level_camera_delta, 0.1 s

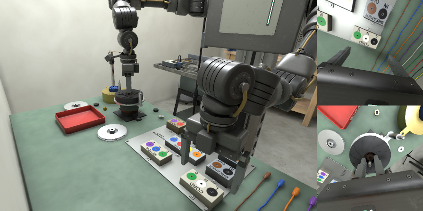R -123 268 788, 0 100 0, -11 0 99, 23. L 118 293 318, 0 100 0, 74 0 -67, 110. Base. Camera 1253, 1 40 92, 100 -3 0

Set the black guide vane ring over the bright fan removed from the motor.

R500500500500500500491 L500500500 B500500500
